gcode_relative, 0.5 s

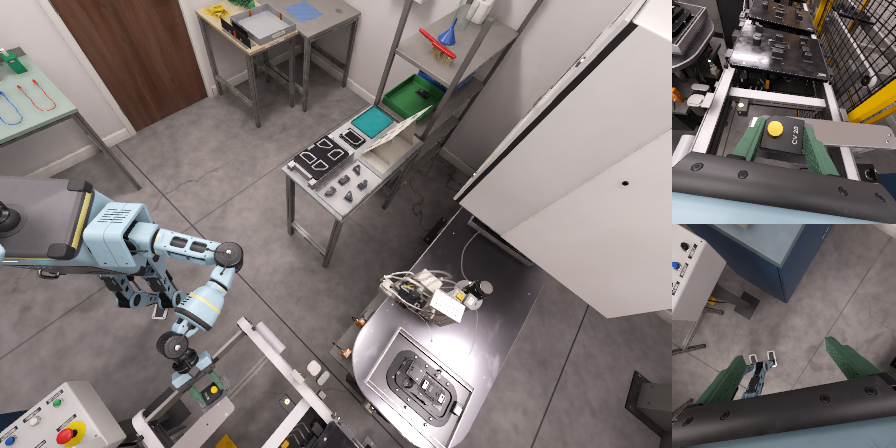R 279 -394 315, 28 0 -96, -1 -100 0, 110. L 480 565 253, 64 48 -60, 61 -79 2, 51. Base. Camera 415 818 1337, -45 13 -88, 2 99 14

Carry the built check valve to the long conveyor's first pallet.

T2 G91 G1 X2.6 Y-4.7 Z-0.3 A-3.8 B5.2 C6.9 S41.5
